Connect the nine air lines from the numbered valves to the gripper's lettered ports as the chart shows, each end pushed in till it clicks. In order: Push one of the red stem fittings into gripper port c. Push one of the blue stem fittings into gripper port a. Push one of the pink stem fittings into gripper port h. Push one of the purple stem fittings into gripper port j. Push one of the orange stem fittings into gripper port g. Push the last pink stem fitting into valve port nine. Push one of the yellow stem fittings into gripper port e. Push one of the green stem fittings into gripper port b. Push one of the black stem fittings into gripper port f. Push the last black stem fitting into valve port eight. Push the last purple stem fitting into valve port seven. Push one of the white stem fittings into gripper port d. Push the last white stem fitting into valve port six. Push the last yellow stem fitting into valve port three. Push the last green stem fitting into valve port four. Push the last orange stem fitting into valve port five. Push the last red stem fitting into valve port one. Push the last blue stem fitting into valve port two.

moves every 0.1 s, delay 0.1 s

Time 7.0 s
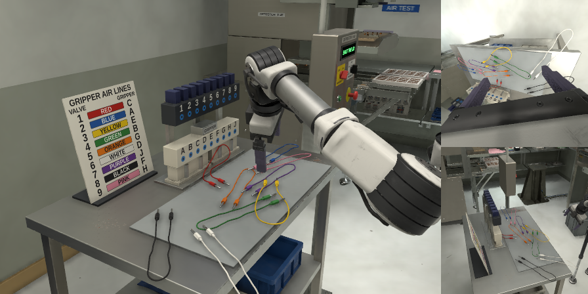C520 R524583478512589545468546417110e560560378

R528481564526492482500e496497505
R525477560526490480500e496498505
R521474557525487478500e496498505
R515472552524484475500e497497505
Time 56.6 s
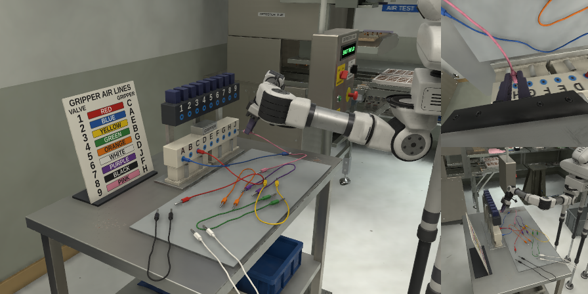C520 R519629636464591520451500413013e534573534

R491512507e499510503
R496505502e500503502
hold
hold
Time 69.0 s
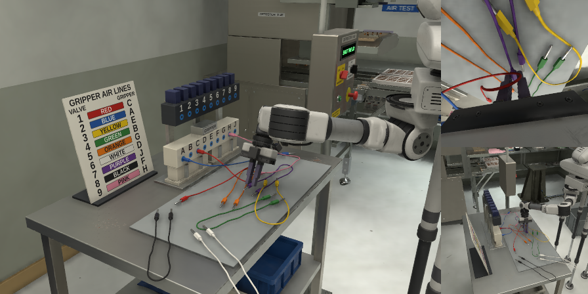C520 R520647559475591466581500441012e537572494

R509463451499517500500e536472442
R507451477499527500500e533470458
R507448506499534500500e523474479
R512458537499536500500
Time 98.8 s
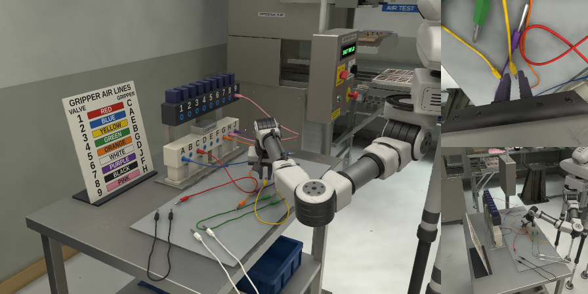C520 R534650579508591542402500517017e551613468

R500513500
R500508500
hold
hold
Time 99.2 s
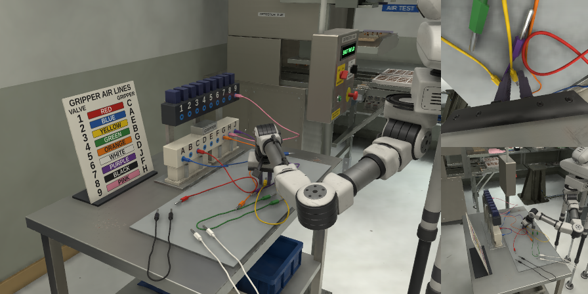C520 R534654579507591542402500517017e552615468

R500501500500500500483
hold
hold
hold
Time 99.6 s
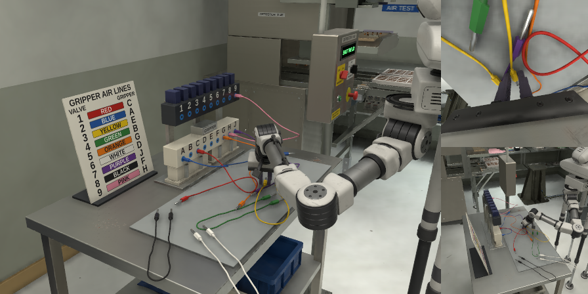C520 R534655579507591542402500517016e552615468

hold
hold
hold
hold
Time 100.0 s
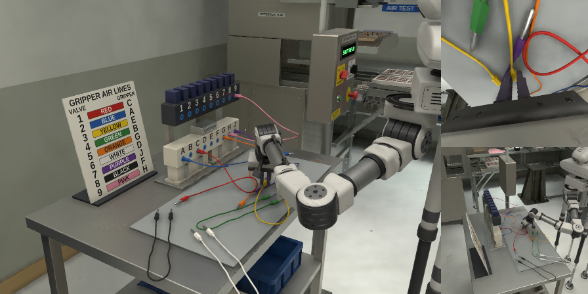C520 R534655579507591542402500517011e552615468

hold
hold
R504488505
R509474511500499500500
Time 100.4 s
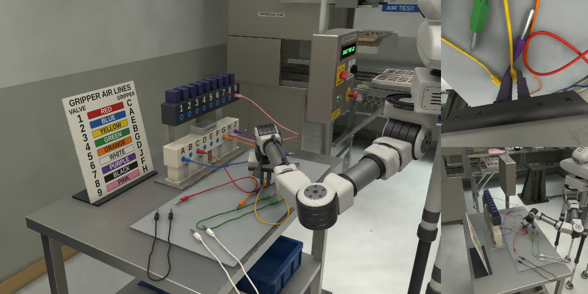C520 R534654579507591542402500517011e552615468

R516462520500495500500
R518457526500489499500e479473521
R510450524500480499500
R496446518501472499500
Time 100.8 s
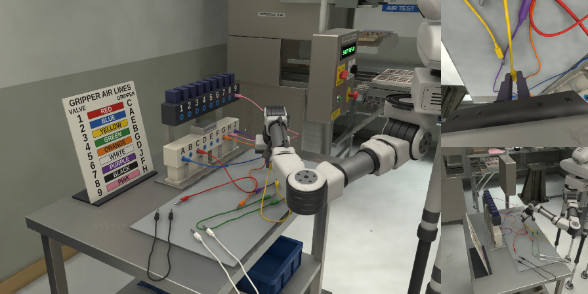C520 R540639587503591542400500507011e546608473

R478456516501466500500
R464472520501463499500e486468526
R453488526500462499500
R448496528500462500500
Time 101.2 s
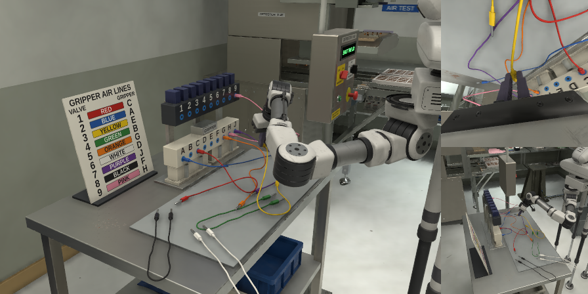C520 R530624594484591539408500461011e539594482

R446502529500463500500e486486543
R446507528501466500500e488489544
R451515526501474500500e491497540
R459522522500482501500e494505533
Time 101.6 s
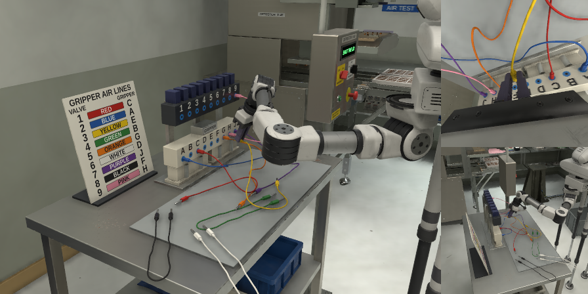C520 R509625606468591526437500422011e534587499

R470524517500491501500e496510523
R479522512e498509515
R489514505e500507506
R496506501500500500500
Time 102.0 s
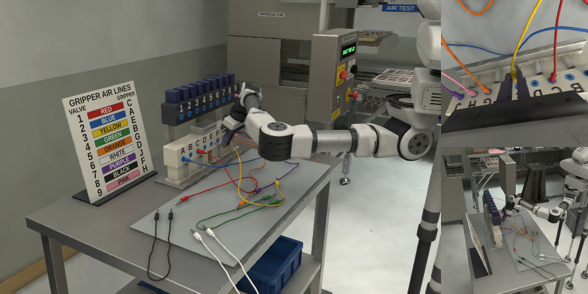C520 R498633612464591522447500415011e532590510

hold
hold
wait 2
R499499502
R498498503
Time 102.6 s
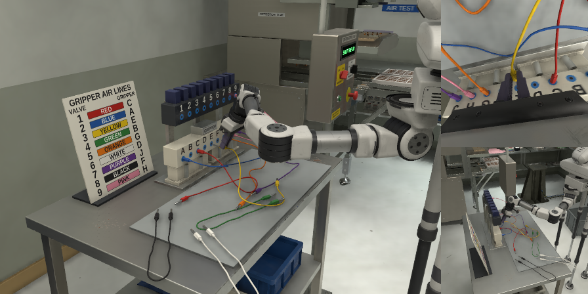C520 R497634612464591522447500415011e532591510

R497498504
R496500503
R495500503
R493500504
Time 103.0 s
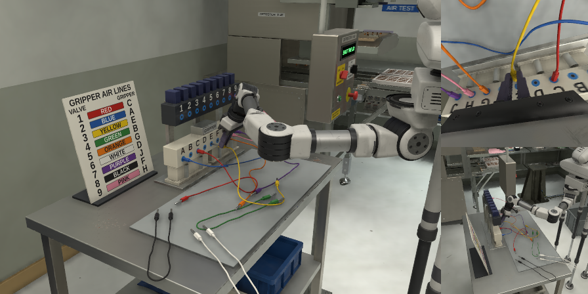C520 R496634614464591522447500415011e532590512

R491500505
R490500507500499501500
R488500508
R487500508
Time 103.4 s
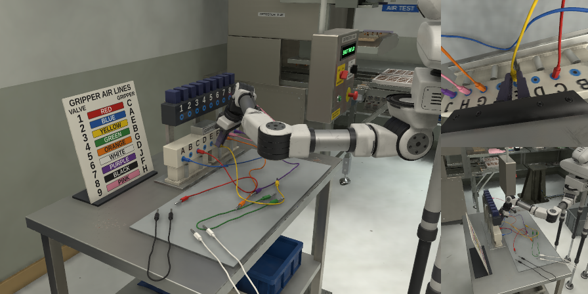C520 R493633616464591522447499415011e532591514

R486500509501500500500
R485501509
R488501507
R493501504
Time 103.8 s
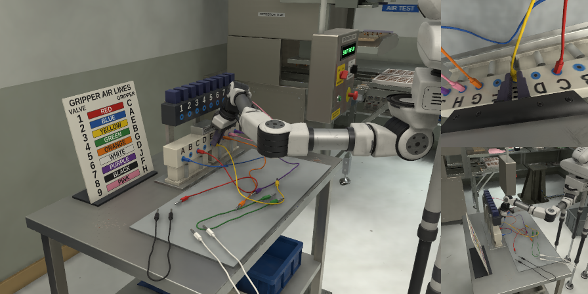C520 R489633618465591521447500415011e531591518

R497501502e500497497
R501501499
R502500498
hold
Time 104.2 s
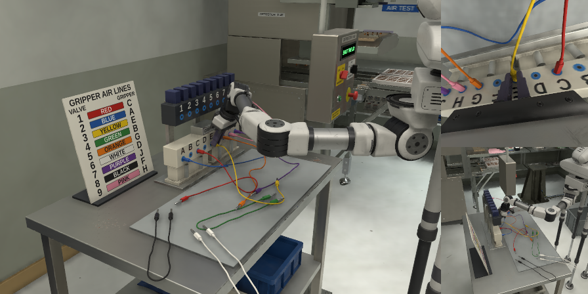C520 R489634618464591522447500415011e531590517

R501500499
hold
hold
R501500499500500500514
R501500499500500500512
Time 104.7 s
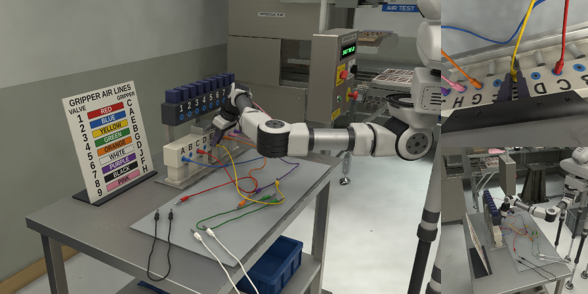C520 R489634618464590523447500415011e531590517

hold
hold
hold
hold
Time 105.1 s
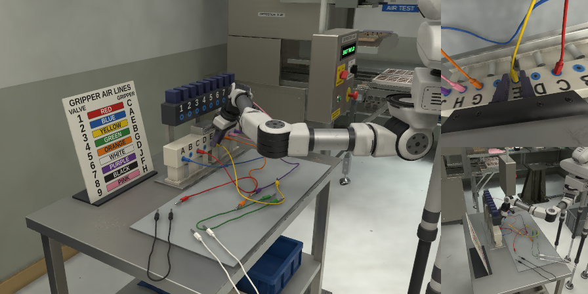C520 R490634617464590523447500415023e531590517

R505495497
R513487492
R522480484500503500500
R530478474500510500500e503492466
R532484466500519501500e506497453
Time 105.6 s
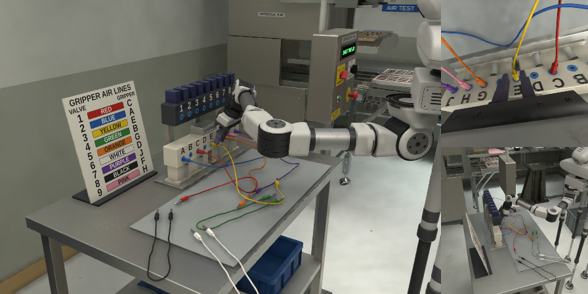C520 R494629615464590523446500416023e532589513

R530494460500528500500e510507445
R526504458499534500497e515516444
R523509458499537500500e517521448
R522510459499538500500e519522453
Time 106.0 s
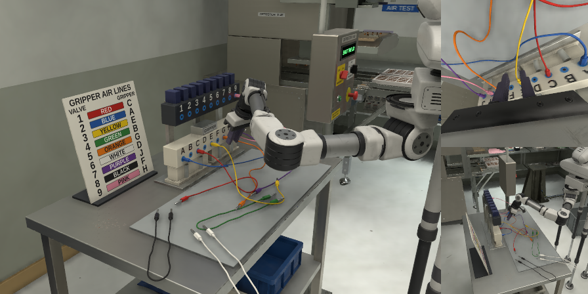C520 R506626600473590534421500439023e536591492

R522511459499538500500e520522459
R521510459500537500500e521520464
R522511459499537500500
R522510459499538500500
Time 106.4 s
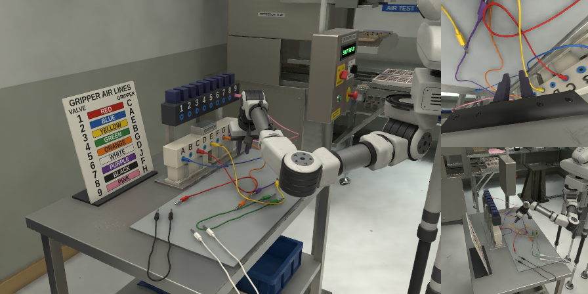C520 R515630584494590542401500485020e544599475

R522511460499538500500
R522512460499538500497e516514481
R522513460499537500500e515511483
R520518462499535500500e514512486
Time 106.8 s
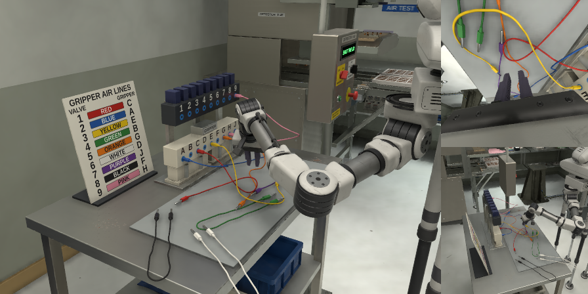C520 R524634568515591540407500536017e551606466

R518526466499532500500e513515490
R514530474499527500500e511515493
R510529482500520500500e508513496
R505521490500512500500
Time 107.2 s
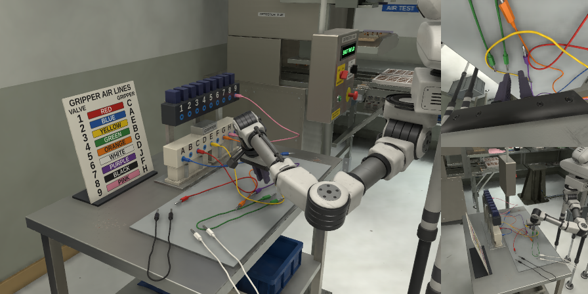C520 R531642554531591529431500573017e556612461

R502510495
R500502498499501500500
hold
hold
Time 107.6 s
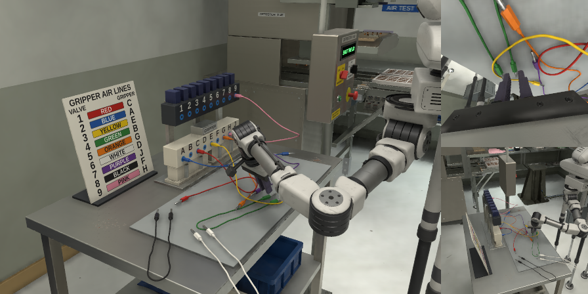C520 R533648552534590526439500580017e558614460

R500506501500501500500
R500512502500503500500
R500515502500504500500
R499514501
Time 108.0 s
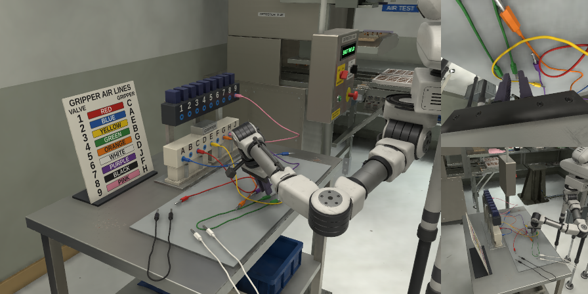C520 R533650552534591525441500581017e558615461

R500513500
R500511500
R500507500
hold
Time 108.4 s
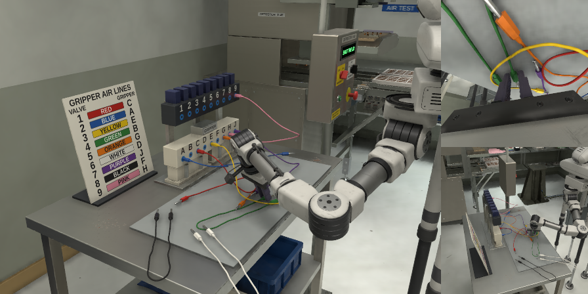C520 R533655552535591524443500582017e558618461

R500503500500500500483
hold
hold
R499503501
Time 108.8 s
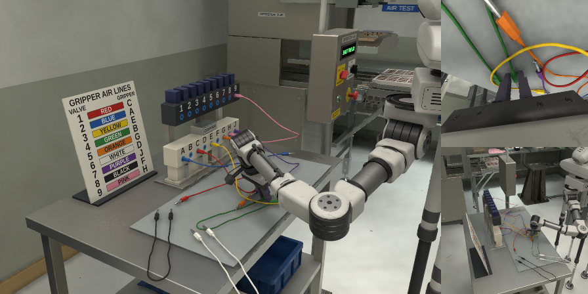C520 R533655552535590524443500582012e558618461

hold
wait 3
R506488498
R514473495500498500500e504488490
R522459492500490500500e511483481
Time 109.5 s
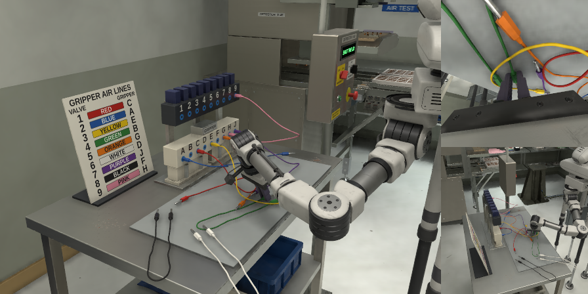C520 R533654552535590524443500582011e558618461

R524453492500479499500e516482477
R515451496501469499500e516480479
R501454503501464499500e511478484
R485463510501461499500e502478493
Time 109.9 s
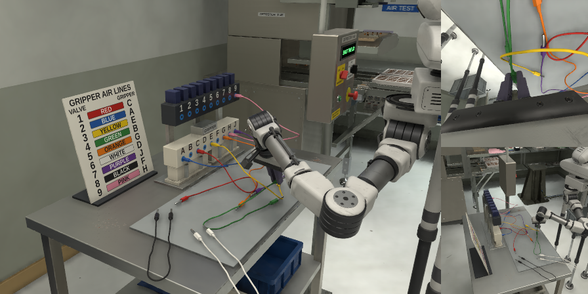C520 R541636549527591532424500565011e563610453

R474473516501460499500e495477500
R463483521501460499500e488478507
R456490525501460500500e483479513
R450496528501460500500e478480519
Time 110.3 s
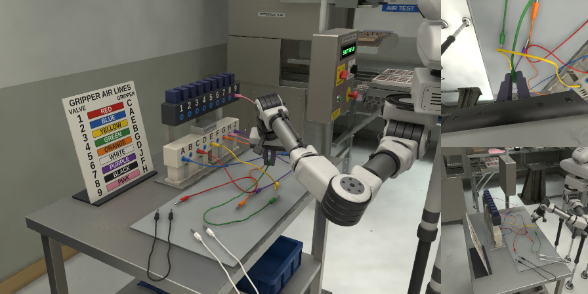C520 R532625555507591542401500516011e562601452

R448500530501459500500e475479524
R446502531501459500500e472479531
R446502531500460500500e470480536
R446503531500460500500e470480542
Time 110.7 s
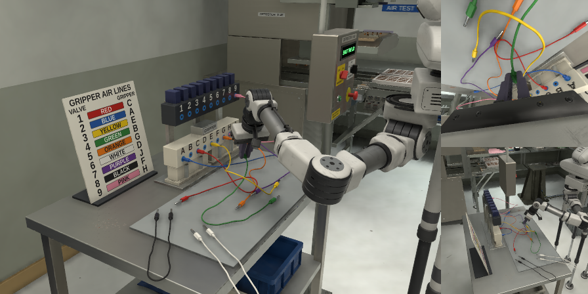C520 R512624566484591539408501461011e552593461

R446506531500462500500e470484547
R450513529500469501500e475492546
R456520526500478501500e479501541
R467525519500488501500e487508529
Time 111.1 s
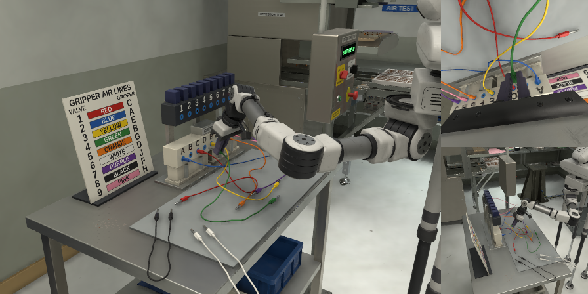C520 R490626578467591526438500421011e541586479

R477521514
R488515506500499500500
hold
R499502500
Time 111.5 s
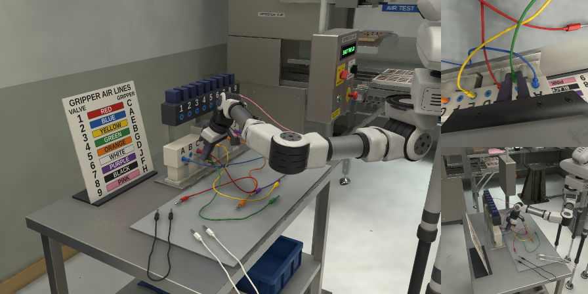C520 R480634584464591522447500415011e537589488

hold
hold
hold
R499499501499499499500
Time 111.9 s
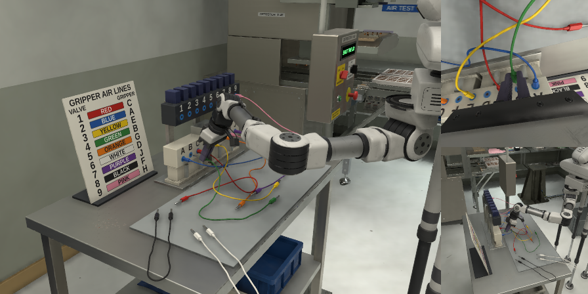C520 R480635584464591522447500415011e537590488

R497499503499498498500
R496499504
R495500503
R495500503
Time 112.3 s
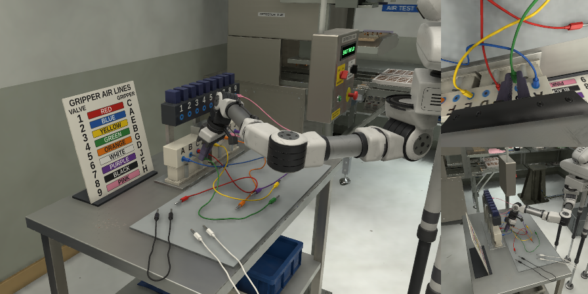C520 R479635585465592521449500414011e536589491

R494500504
R492500505
R490500506
R488500507
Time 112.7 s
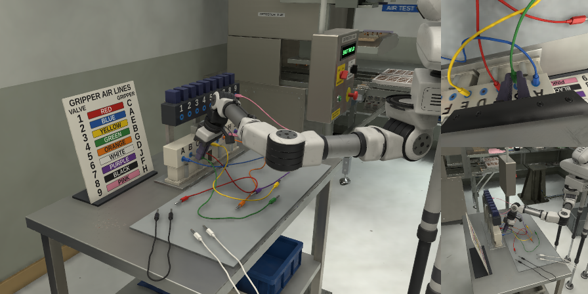C520 R476635587466592521449500414011e535589493

R487500508
R486500509
R485500509
R488501507
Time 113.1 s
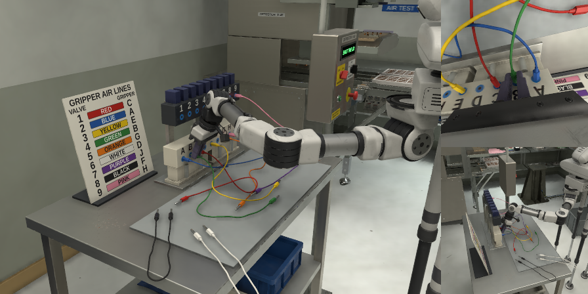C520 R472634589467592520449500414011e534590498

R493501504
R497501501e500497497
R501501499
R502500498
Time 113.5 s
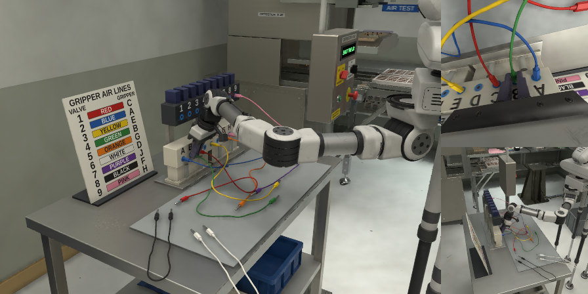C520 R472634590467592520449500414011e534589499

R502500499
hold
hold
R500499500
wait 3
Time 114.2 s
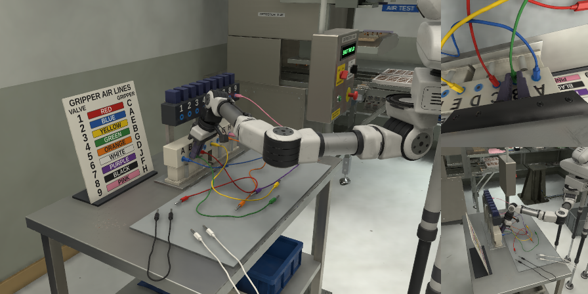C520 R472635590466592521449500414011e534589498

R501500499500500500514
R501500499500500500512
hold
hold
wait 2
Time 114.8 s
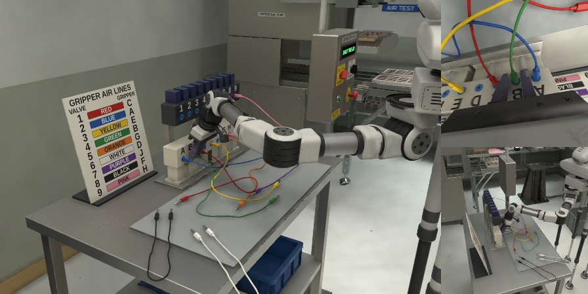C520 R472634590466592521449500414023e534589497

R503496498
R511487493
R518480485500502501500
R520476473500505501500
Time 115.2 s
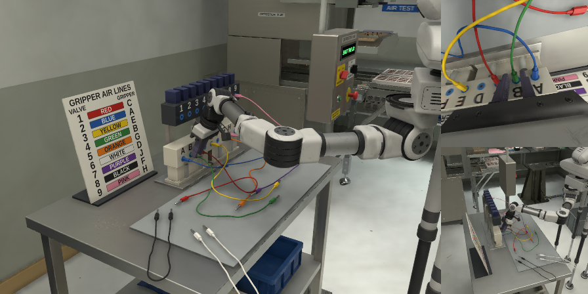C520 R475631588466592521448500414023e535588496

R513478461500511501497e515493459
R498486450500517500500e518500456
R485496443500523500500e519509459
R478502440500525500500e518515465
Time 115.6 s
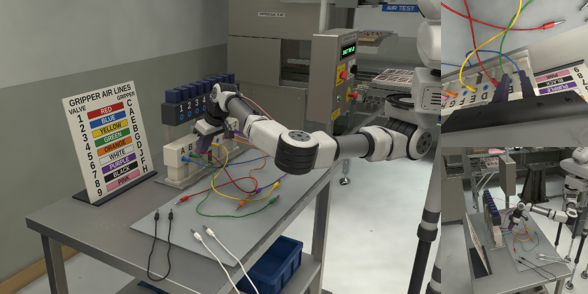C520 R478624572469591527434500425022e540586481

R476502440500526501500e516515473
R476502441500526501500e512513481
R476504442500526501500e508510488
R477508443499525501500e504508495
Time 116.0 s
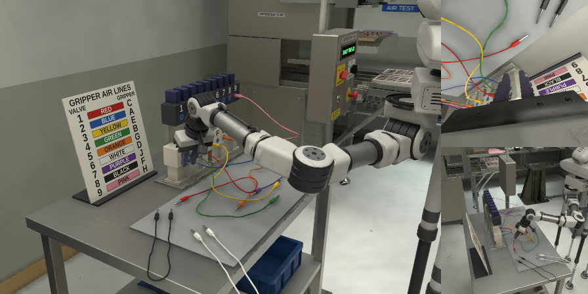C520 R469625548480591537412500453020e546592469

R479514446499523501497e501508500
R482525455500521501500e498511504
R486535465500517501500e497514506
R490541476500512500500e497518507
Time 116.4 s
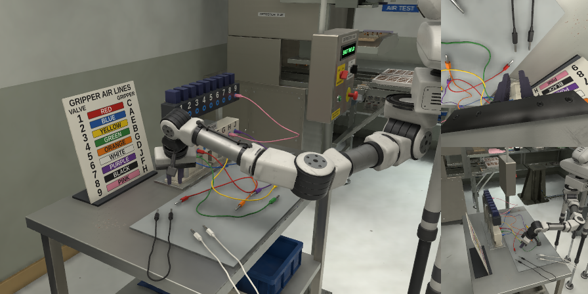C520 R461632528492590542402500482017e547596468

R493541484499508500500e498517507
R496535491499505500500e499514505
R497524495499503501500
R499513497
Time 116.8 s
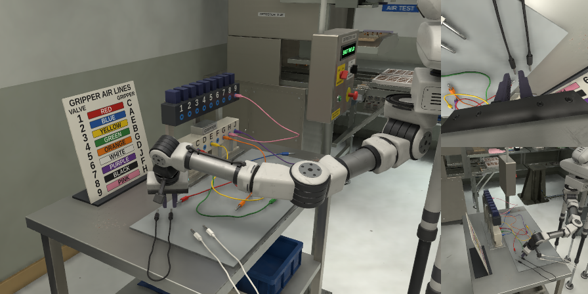C520 R458647522497590543400500493017e546602471

hold
hold
hold
R501506501
R502513501
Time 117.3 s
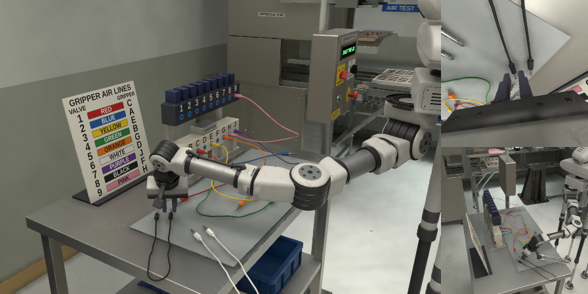C520 R458649522497591542400500494017e546604471

R501518501
R500516500
R500510500
hold
